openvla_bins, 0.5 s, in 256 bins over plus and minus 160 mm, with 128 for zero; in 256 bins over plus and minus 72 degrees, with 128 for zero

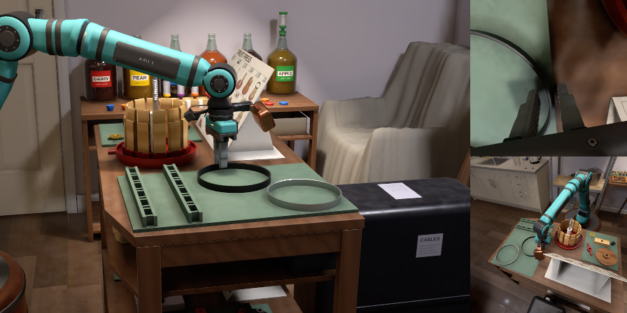R -39 14 1837, -1 95 30, -39 -28 88, 24. Camera 594, 1 -95 -30

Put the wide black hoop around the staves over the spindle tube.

128 129 128 128 128 128 0
